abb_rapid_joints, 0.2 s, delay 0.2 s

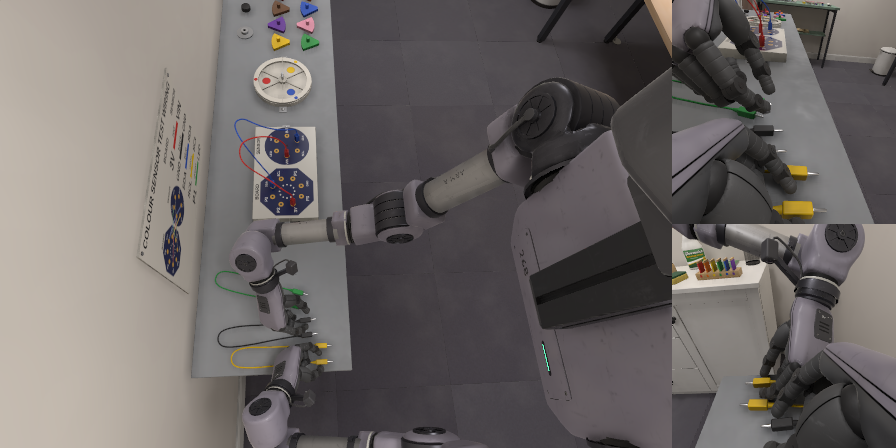R joints 21 1 54 -141 99 117, 391 -71 867, -62 4 -79, 25 96 -15, 10, tips 15 29 124, 22 64 125, 5 44 74, -11 40 66, -27 38 59. L joints 20 -4 46 -146 89 114, 360 24 813, -62 -4 -78, -25 96 16, 10, tips 15 -29 124, 22 -64 125, 5 -43 74, -11 -40 66, -27 -38 59. Torso joints 585. Base. Camera 373 72 1812, -7 -37 -92, -100 5 6
T_ROB_R: MoveAbsJ [21.5,1.0,53.8,-141.4,98.8,117.4], vmax, fine, tool0;
T_ROB_R: g_MoveTo 10.2;
T_ROB_R: Set_thumb [14.8,28.8,124.0];
T_ROB_R: Set_index [22.0,64.4,125.2];
T_ROB_R: Set_middle [5.0,43.6,74.0];
T_ROB_R: Set_ring [-11.3,39.6,65.6];
T_ROB_R: Set_little [-27.0,37.6,59.2];
T_ROB_L: MoveAbsJ [19.6,-3.8,45.7,-145.6,89.0,114.2], vmax, fine, tool0;
T_ROB_L: g_MoveTo 10.3;
T_ROB_L: Set_thumb [15.1,-28.6,124.2];
T_ROB_L: Set_index [22.0,-64.4,125.4];
T_ROB_L: Set_middle [5.0,-43.4,73.9];
T_ROB_L: Set_ring [-11.3,-40.0,65.9];
T_ROB_L: Set_little [-27.1,-38.0,58.9];
Set_torso [584.8];
Set_base [0.0,0.0,0.0];

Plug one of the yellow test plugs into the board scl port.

T_ROB_R: MoveAbsJ [21.9,1.0,51.9,-141.5,97.7,116.4], vmax, fine, tool0;
T_ROB_R: g_MoveTo 10.1;
T_ROB_R: Set_thumb [14.8,28.6,124.0];
T_ROB_R: Set_index [21.7,64.3,125.1];
T_ROB_R: Set_middle [5.0,43.7,74.2];
T_ROB_R: Set_ring [-11.5,39.6,65.8];
T_ROB_R: Set_little [-27.5,38.1,58.6];
T_ROB_L: MoveAbsJ [19.6,-3.8,45.7,-145.7,89.0,114.2], vmax, fine, tool0;
T_ROB_L: g_MoveTo 1.0;
T_ROB_L: Set_thumb [15.1,-35.2,124.2];
T_ROB_L: Set_index [21.8,-57.1,125.5];
T_ROB_L: Set_middle [5.0,-43.2,73.3];
T_ROB_L: Set_ring [-11.4,-39.9,65.8];
T_ROB_L: Set_little [-27.4,-38.0,59.0];
Set_base [0.0,-0.1,0.0];
